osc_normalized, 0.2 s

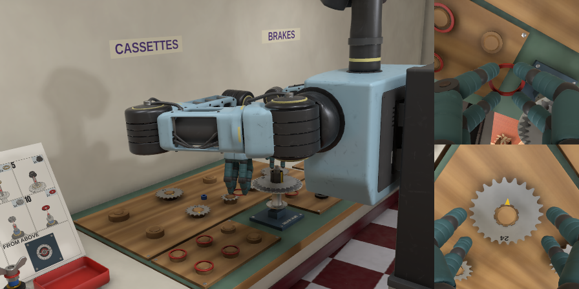R 540 -364 59, 0 0 -100, -71 70 0, 82, tips 19 -49 131, 19 49 131, -19 49 131, -19 -49 131. L 379 25 114, 0 0 -100, 43 -90 0, 13, tips 20 14 130, 19 -15 131, -19 -15 131, -19 15 131. Base. Camera -318 859 530, 65 -71 -27, -74 -67 -4

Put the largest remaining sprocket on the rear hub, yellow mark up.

[0.000, 0.000, 0.000, 0.000, 0.000, 0.000, -0.48, 0.000, 0.000, 0.000, 0.000, 0.000, 0.000, 0.000, 0.000, 0.000, 0.000, 0.000, 0.000, -0.067, -0.206, 0.199, 0.000, 0.000, 0.000, 1.00, 0.000, 0.000, 0.000, 0.000, 0.000, 0.000, 0.000, 0.000, 0.000, 0.000, 0.000, 0.000, 0.000, 0.000, 0.000]
